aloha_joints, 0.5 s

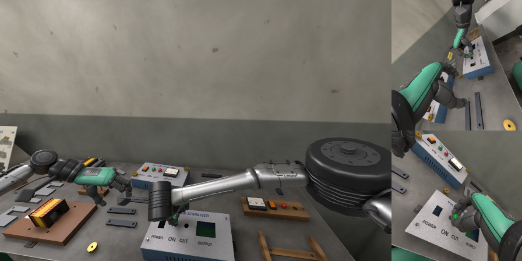R joints 101 2 -106 100 -121 80 -75, 412 124 102, -4 -1 -100, 100 0 -4, 11, tips 14 35 124, 23 60 125, 6 63 125, -10 43 56, -22 42 51. L joints 0 72 9 103 118 -73 -64, 417 327 160, 9 -22 -97, -32 92 -24, 66, tips 15 -6 125, 24 -87 125, 6 -87 125, -10 -40 66, -21 -39 59. Torso joints 299. Base. Camera 126 11 542, 92 11 -38, 12 -99 -1
[0.007, 1.262, 0.153, 1.803, 2.066, -1.273, -1.121, 0.69, 0.015, -0.006, 0.125, 0.024, -0.087, 0.125, 0.006, -0.087, 0.125, -0.010, -0.040, 0.066, -0.021, -0.039, 0.059, 1.755, 0.042, -1.855, 1.753, -2.112, 1.402, -1.314, 0.12, 0.014, 0.035, 0.124, 0.023, 0.060, 0.125, 0.006, 0.063, 0.125, -0.010, 0.043, 0.056, -0.022, 0.042, 0.051, 0.299, 0.000, 0.000, 0.000]

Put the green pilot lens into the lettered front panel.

[0.008, 1.262, 0.151, 1.803, 2.066, -1.273, -1.121, 0.69, 0.015, -0.006, 0.125, 0.024, -0.087, 0.125, 0.006, -0.088, 0.125, -0.010, -0.040, 0.066, -0.021, -0.039, 0.059, 1.744, 0.038, -1.867, 1.746, -2.124, 1.393, -1.310, 0.00, 0.015, 0.050, 0.119, 0.022, 0.054, 0.123, 0.005, 0.056, 0.122, -0.010, 0.043, 0.056, -0.021, 0.041, 0.052, 0.299, 0.000, 0.000, 0.000]
